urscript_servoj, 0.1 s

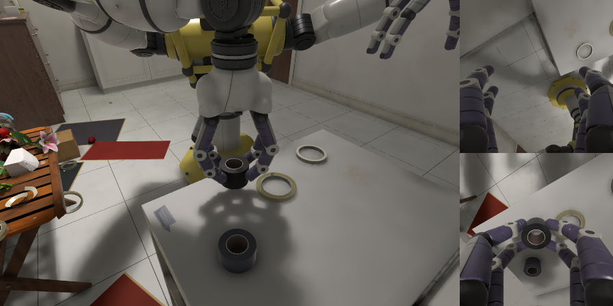R joints 129 14 -110 80 117 -83 -30, 798 -57 84, -1 -1 -100, 0 100 -1, 43, tips 30 -35 233, 29 34 233, -29 34 233, -29 -34 233. L joints 153 57 -110 102 -60 107 -45, 624 475 299, 0 0 -100, 0 -100 0, 202, tips 29 117 235, 29 -117 235, -29 -117 235, -29 117 235. Torso joints 163. Camera 1258 -117 436, -82 9 -56, 12 99 -2
servoj([2.2434, 0.2387, -1.9199, 1.3879, 2.0491, -1.4478, -0.5290]) # right
rq_move(201) # right
set_thumb([0.030, -0.035, 0.233]) # right
set_index([0.029, 0.034, 0.233]) # right
set_middle([-0.029, 0.034, 0.233]) # right
set_ring([-0.029, -0.034, 0.233]) # right
servoj([2.6619, 0.9965, -1.9224, 1.7816, -1.0442, 1.8596, -0.7918]) # left
rq_move(0) # left
set_thumb([0.029, 0.117, 0.235]) # left
set_index([0.029, -0.117, 0.235]) # left
set_middle([-0.029, -0.117, 0.235]) # left
set_ring([-0.029, 0.117, 0.235]) # left
set_torso([0.163])

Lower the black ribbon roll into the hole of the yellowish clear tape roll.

servoj([2.2246, 0.1454, -1.9030, 1.3161, 2.0500, -1.4411, -0.5032]) # right
rq_move(220) # right
set_thumb([0.030, -0.026, 0.231]) # right
set_index([0.029, 0.022, 0.230]) # right
set_middle([-0.029, 0.022, 0.229]) # right
set_ring([-0.029, -0.022, 0.229]) # right
servoj([2.6617, 0.9996, -1.9222, 1.7835, -1.0450, 1.8565, -0.7922]) # left
